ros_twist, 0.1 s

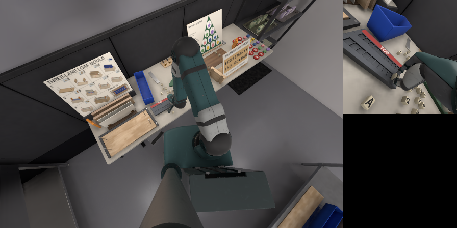R 444 149 39, 8 -6 -99, 90 44 4, 4, tips 15 34 124, 16 60 125, 7 45 62. Base. Head -3 68. Camera -3 171 893, 37 -2 -93, -5 -100 0

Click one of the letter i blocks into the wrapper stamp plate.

twist: {linear: {x: 0.000, y: 0.000, z: 0.000}, angular: {x: 0.00, y: 0.00, z: 0.00}}
gripper: {position: 0.000}
thumb: {thumb_x: -0.005, thumb_y: -0.086, thumb_z: 0.025}
index: {index_x: -0.010, index_y: 0.091, index_z: 0.030}
middle: {middle_x: 0.000, middle_y: 0.000, middle_z: 0.000}
cmd_vel: {linear: {x: 0.000, y: 0.000}, angular: {z: 0.00}}
head: {pan: 0.00, tilt: 0.00}
